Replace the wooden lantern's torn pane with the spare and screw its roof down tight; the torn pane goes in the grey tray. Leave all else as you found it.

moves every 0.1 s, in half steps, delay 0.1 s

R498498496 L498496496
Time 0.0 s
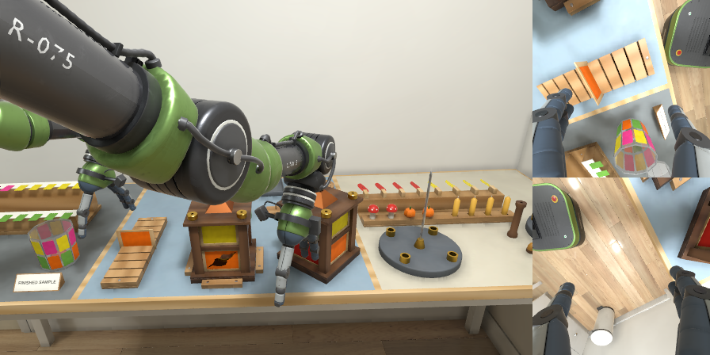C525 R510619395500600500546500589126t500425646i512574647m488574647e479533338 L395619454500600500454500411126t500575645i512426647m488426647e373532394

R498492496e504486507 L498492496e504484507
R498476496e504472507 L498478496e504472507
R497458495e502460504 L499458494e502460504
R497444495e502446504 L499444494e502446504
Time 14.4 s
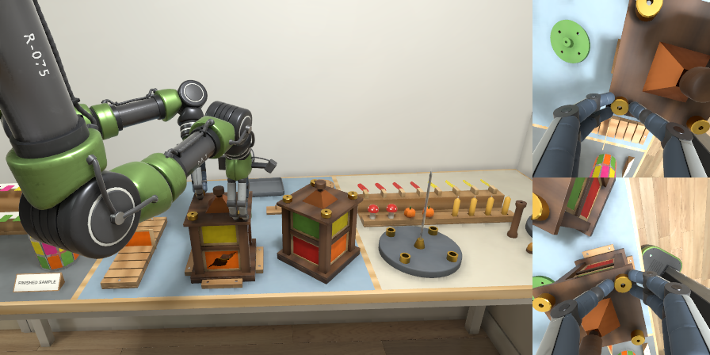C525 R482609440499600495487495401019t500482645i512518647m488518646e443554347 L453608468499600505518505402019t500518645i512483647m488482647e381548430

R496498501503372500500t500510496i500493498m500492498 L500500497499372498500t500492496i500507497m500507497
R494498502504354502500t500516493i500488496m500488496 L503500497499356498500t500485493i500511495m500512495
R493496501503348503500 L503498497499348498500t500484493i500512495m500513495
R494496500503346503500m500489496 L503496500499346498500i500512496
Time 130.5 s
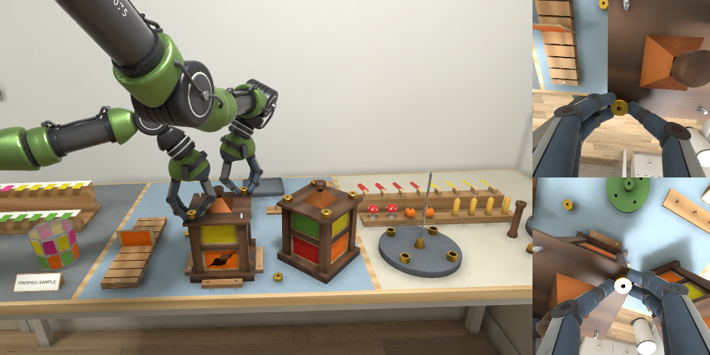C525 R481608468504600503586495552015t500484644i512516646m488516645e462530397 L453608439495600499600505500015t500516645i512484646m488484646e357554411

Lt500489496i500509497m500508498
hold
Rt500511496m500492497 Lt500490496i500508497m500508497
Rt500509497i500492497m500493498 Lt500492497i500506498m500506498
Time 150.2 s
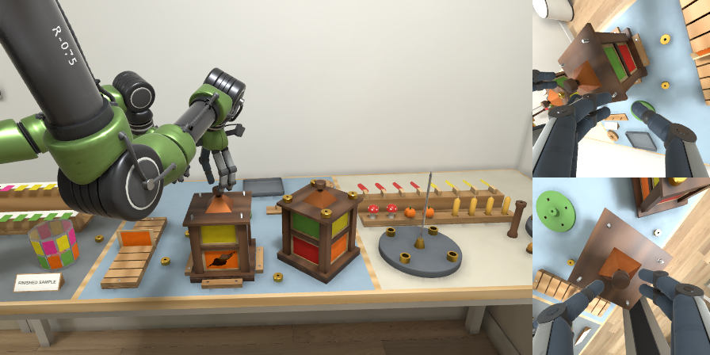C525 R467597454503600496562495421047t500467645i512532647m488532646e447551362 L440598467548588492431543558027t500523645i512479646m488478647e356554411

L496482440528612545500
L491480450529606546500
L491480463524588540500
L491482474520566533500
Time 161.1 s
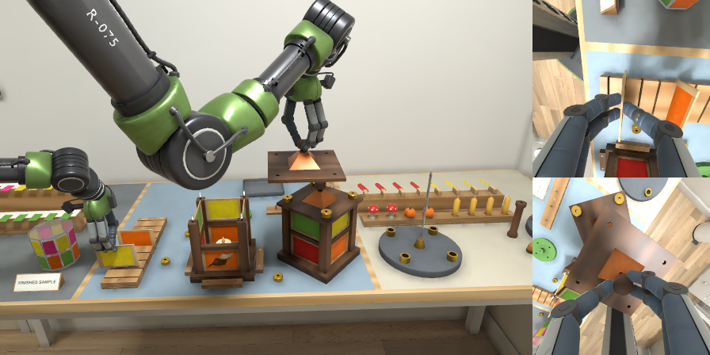C525 R518567438503600496562495421016t500483644i512516646m488517646e470543370 L398633444506599492503508600000t500509645i512493646m488494646e322547393

L503510500500500500500
L504510499500500503500
L509508498500500506500
L511508498500500506500i500507497m500508497
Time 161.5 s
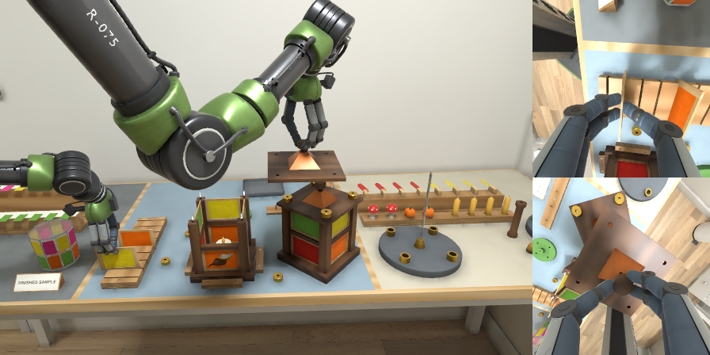C525 R518567438503600496562495421016t500483644i512516646m488517646e470543370 L398635444506599492503508600000t500509645i512493646m488494646e323547393

L513508499500500506500
L513508499500500506500
L509510498
L509510498
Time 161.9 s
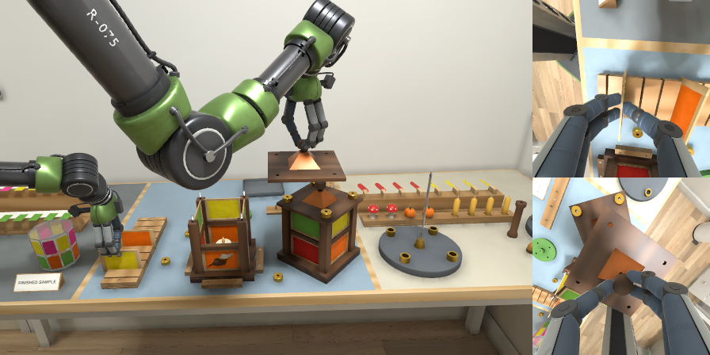C525 R518567438503600496562495421016t500483644i512516646m488517646e470543370 L400637444502600491503509600000t500509645i512493646m488494647e325548396

hold
hold
L502502499
hold
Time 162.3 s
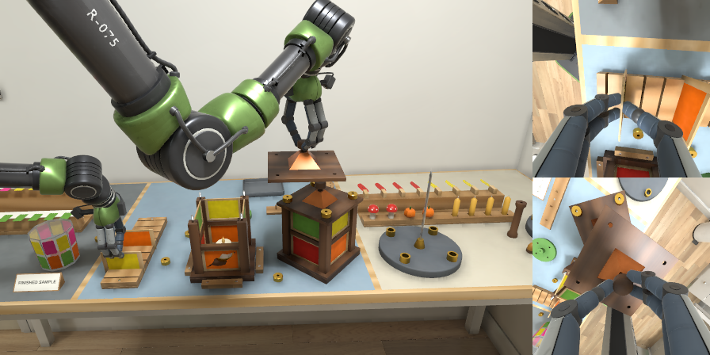C525 R518567438503600496562495421016t500483644i512516646m488517646e470543370 L401638444502600491503509600000t500509645i512493646m488494647e327549397

hold
hold
L499498498
Lt500491496
Lt500496499i500503499m500504499
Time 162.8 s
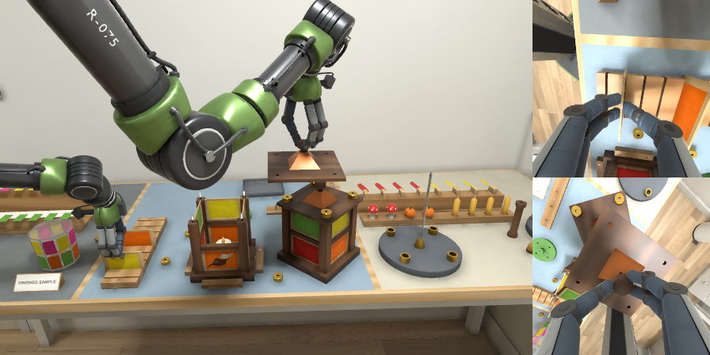C525 R518567438503600496562495421016t500483644i512516646m488517646e470543370 L401638444502600491503509600000t500509645i512493646m488494647e327549397

Lt500501500i500499500m500499500
L499498498500498500500t500502500i500498500m500498500
Lt500503500i500497500m500497500
Lt500503500i500496500m500496500
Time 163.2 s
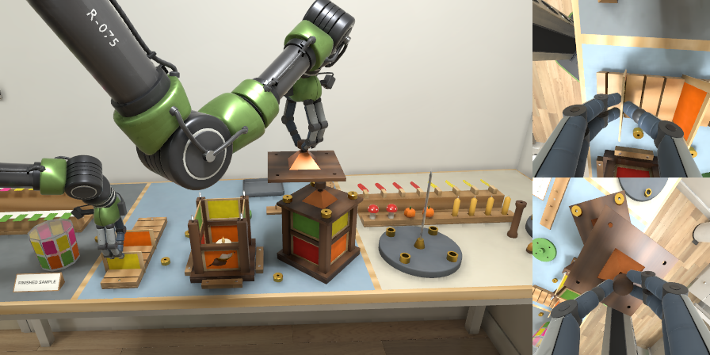C525 R518567438503600496562495421016t500483644i512516646m488517646e470543370 L401638444502600491503509600001t500511645i512492646m488492647e327549397

L499496498t500508500i500491500m500490500
L499484498t500516500i500484500m500482499
L499464498
L507436499i500490500m500490500
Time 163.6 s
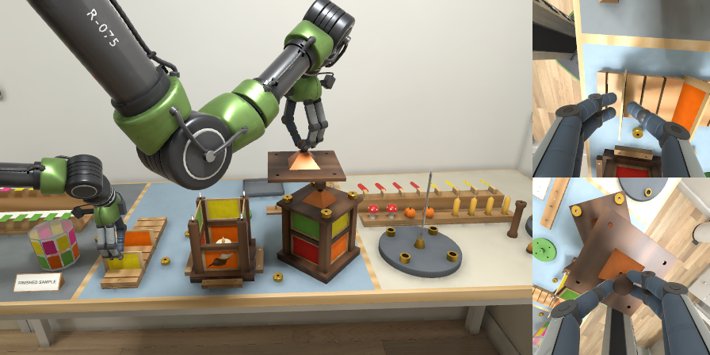C525 R518567438503600496562495421016t500483644i512516646m488517646e470543370 L401637444502600491502509600019t500519645i512483646m488483647e327549397

L521408497
L547394493
L574392491
L598404491501500502500
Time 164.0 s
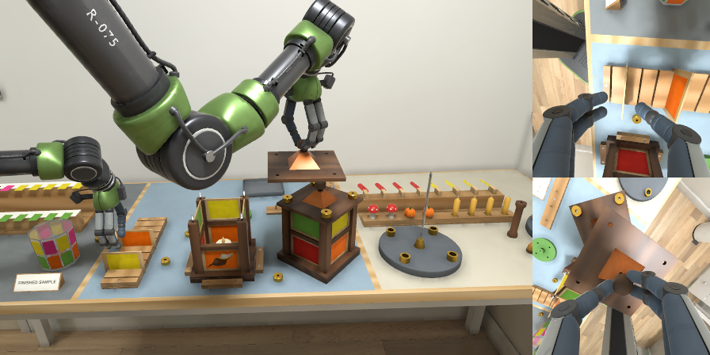C525 R517567438503600496562495421016t500483644i512516646m488517646e470543370 L404625444502600491502509600038t500528645i512473646m488473647e325549398

L616418490
L627432491
L633442488498498501500
L637454487
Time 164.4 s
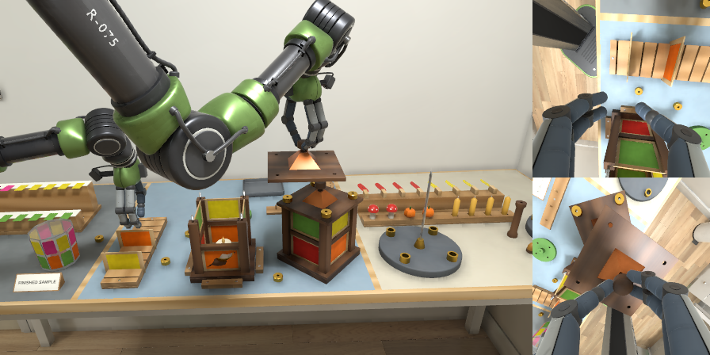C525 R518567438503600496562495421016t500483644i512516646m488517646e470543370 L421611443501600492502508600038t500528645i512473646m488473647e337553405

L640464487500498500500
L643474487
L644484486501498502500
L636500488
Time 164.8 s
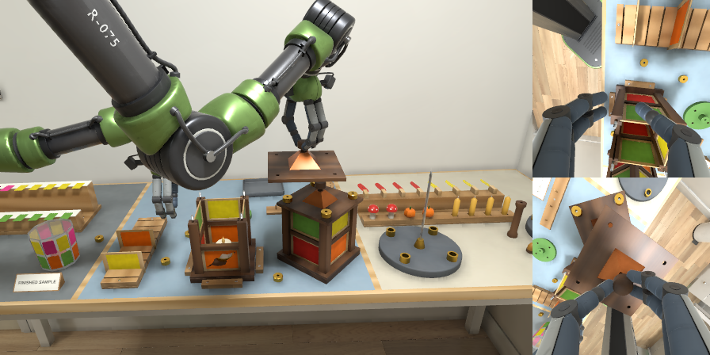C525 R518567438503600496562495421016t500483644i512516646m488517646e470543370 L443605441501600492501508600038t500528645i512473646m488473647e358554411

L624516490
L594532493
L556542494
L526550496
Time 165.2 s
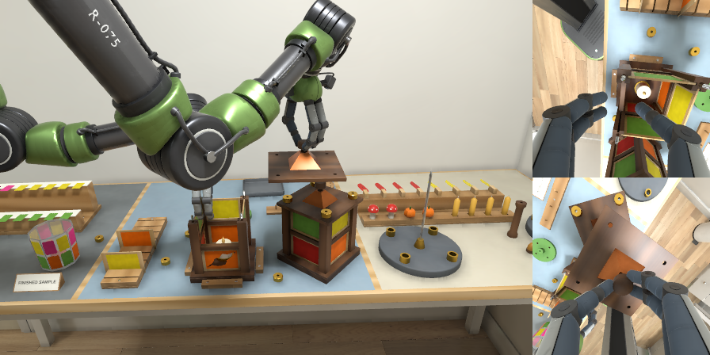C525 R518567438503600496562495421016t500483644i512516646m488517646e470543370 L465608440499600492500508600038t500528645i512473646m488473647e380551414

L506552498
L499552498
L497552500
L497552500
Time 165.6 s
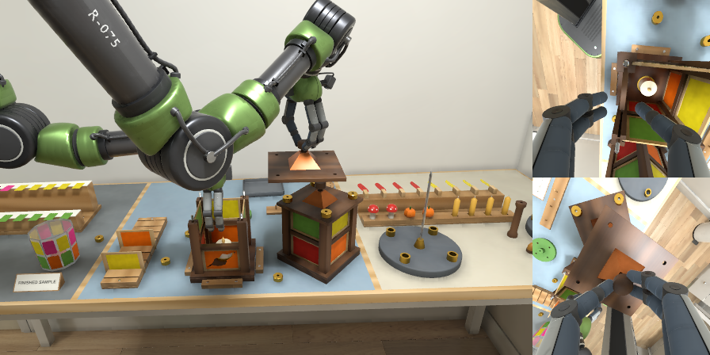C525 R518567438503600496562495421016t500483644i512516646m488517646e470543370 L467616439500600492500508600038t500528645i512473646m488473647e382550414

L497550500
L497538500
L497522500
hold
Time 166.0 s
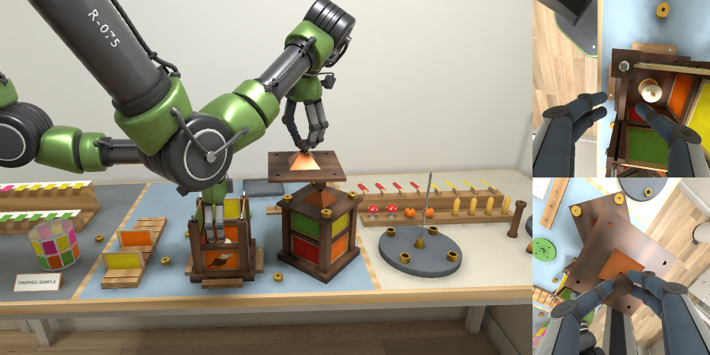C525 R518567438503600496562495421016t500483644i512516646m488517646e470543370 L467623439500600492500508600038t500528645i512473646m488473647e383550414

hold
hold
L497500500m500501500
L498510501t500496500i500504500m500505500
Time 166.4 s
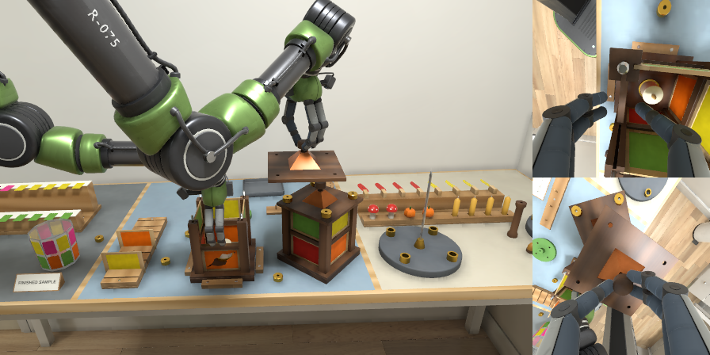C525 R518567438503600496562495421016t500483644i512516646m488517646e470543370 L467624439500600492500508600038t500528645i512473646m488473647e383550414

L498520501
Ri500480491 L500526500t500496500i500504500m500505500
L497528500t500496500i500504500m500505500
L499524498t500496500i500504500m500505500
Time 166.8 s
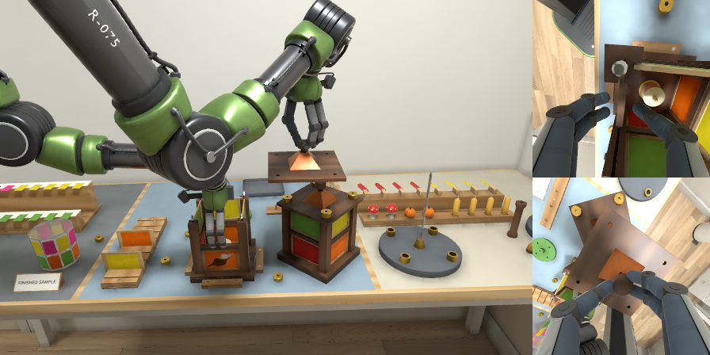C525 R518567438503600496562495421016t500483644i512516646m488517646e470543370 L467627440500600492500508600029t500524645i512477646m488478647e384549414

L496518498t500496500i500504500m500505500
Lt500496500i500504500m500505500
Lt500496500i500504500m500505500
Lt500496500i500504500m500505500
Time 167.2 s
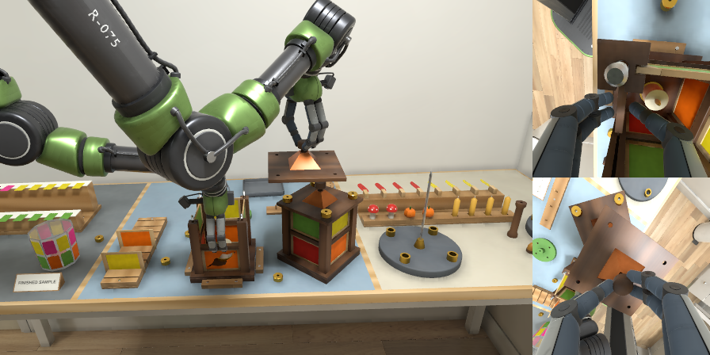C525 R518567438503600496562495421016t500483644i512516646m488517646e470543370 L467630440500600492500508600019t500519645i512482646m488484647e385549414

Lt500496501i500504501m500505500
Lt500496501i500504501
Lt500495500i500505500
Lt500496499i500503499m500504499
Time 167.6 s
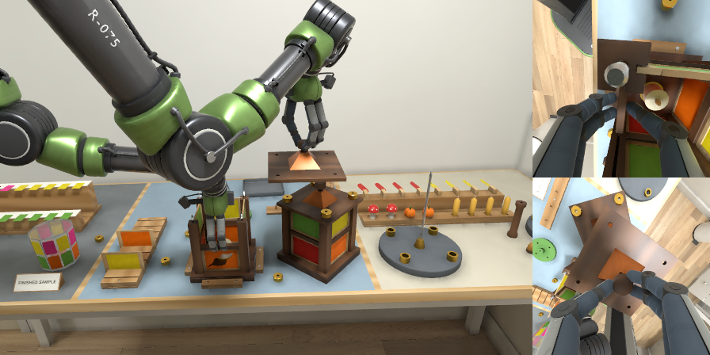C525 R518567438503600496562495421016t500483644i512516646m488517646e470543370 L467630440500600492500508600010t500514646i512487647m488488647e385549414

L497496500t500490495i500507497m500510496
L497476500t500484492i500511495m500515494
L497454500
L497432500t500485493i500512495m500516493
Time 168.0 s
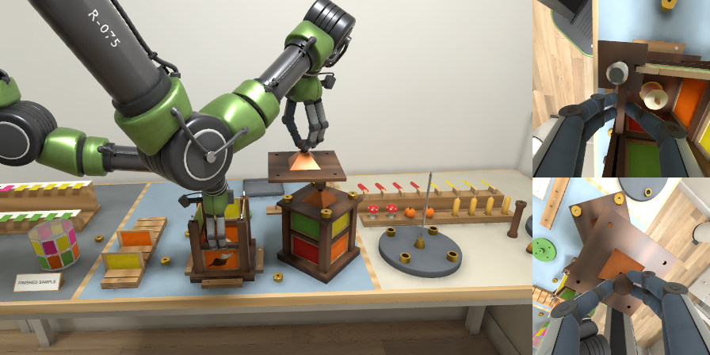C525 R518567438503600496562495421016t500483644i512516646m488517646e470543370 L467628440500600492500508600007t500512645i512488646m488489647e384549414

L497418500t500484492m500517492
L497410500
L497406500
L497404500
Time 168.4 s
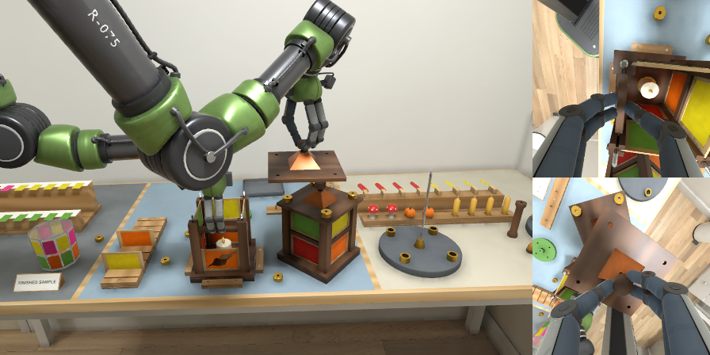C525 R518567438503600496562495421016t500483644i512516646m488517646e470543370 L467616440500600492500508600006t500512645i512488646m488489647e382550414

L495406504
L487416522500504500500
L475430548500510500500
L459452581498518501500
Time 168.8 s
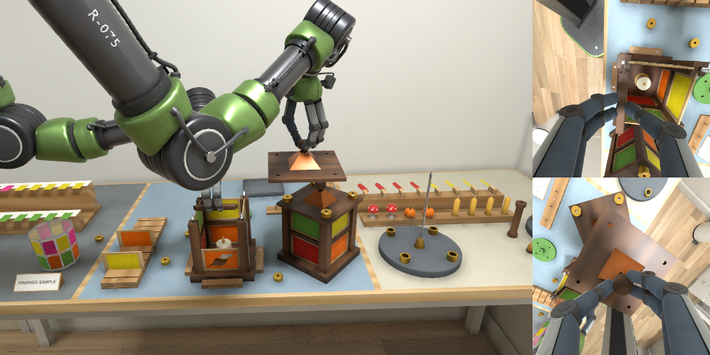C525 R518567438503600496562495421016t500483644i512516646m488517646e470543370 L467602441500600492501508600006t500512645i512488646m488489647e381550414

L446472608498526501500
L437494626498530501500
L432510633500532500500
L434526634500532500500
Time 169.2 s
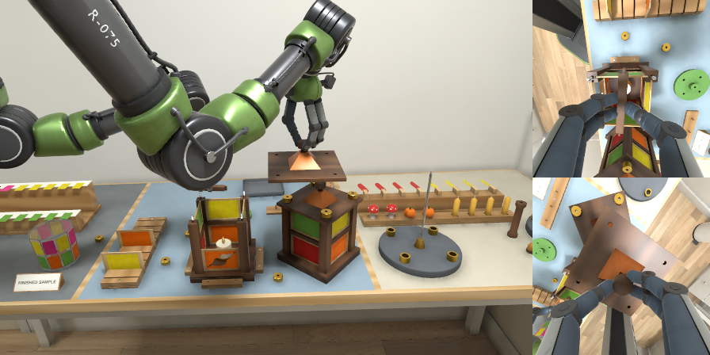C525 R518567438503600496562495421016t500483644i512516646m488517646e470543370 L459598458498600491515509599006t500512645i512488646m488489647e376551417

L434538631500530500500
L436552627500528500500
L439564622500528500500
L444576615502526499500
